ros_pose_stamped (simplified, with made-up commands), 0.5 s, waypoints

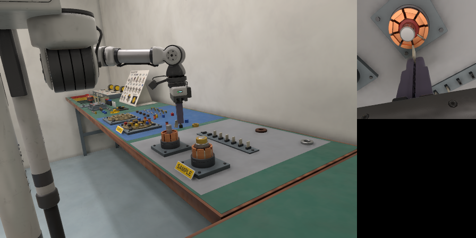R 570 164 105, 1 0 -100, 30 96 0, 1. Base. Camera 224 -599 305, 40 89 -23, 90 -42 -8
pose: {position: {x: 0.5698, y: 0.1645, z: 0.1049}, orientation: {x: 0.149, y: 0.989, z: 0.001, w: 0.004}}
gripper: {position: 0.0011}
base: {forward: 0.0000, left: 0.0000, turn_left: 0.000}

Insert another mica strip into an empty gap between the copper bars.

pose: {position: {x: 0.5672, y: 0.1631, z: 0.0969}, orientation: {x: 0.151, y: 0.989, z: -0.001, w: 0.001}}
gripper: {position: 0.0001}
base: {forward: -0.0001, left: 0.0000, turn_left: 0.000}
